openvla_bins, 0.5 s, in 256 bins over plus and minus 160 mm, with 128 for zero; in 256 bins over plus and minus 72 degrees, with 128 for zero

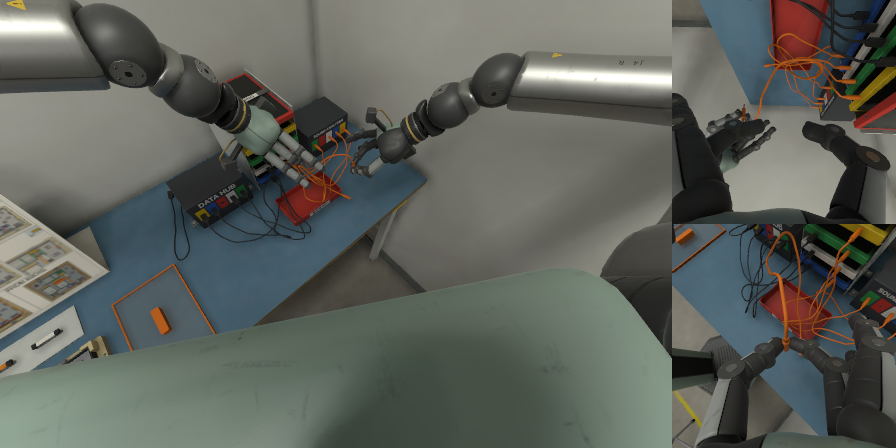R 50 -143 597, -68 32 66, 5 -88 47, 3, tips 0 -9 145, 23 77 145, 0 12 147, -23 81 144. L -104 -168 546, 43 10 90, -62 -69 37, 38, tips 0 29 129, 23 -102 130, 0 -28 130, -23 -101 130. Base. Camera 659, 0 -48 -88

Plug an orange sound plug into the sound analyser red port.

128 128 128 128 128 128 0 128 128 128 128 128 128 128 128 128 128 128 128 97 94 120 128 128 128 82 128 128 128 128 128 127 128 128 128 128 128 128 128 128 128
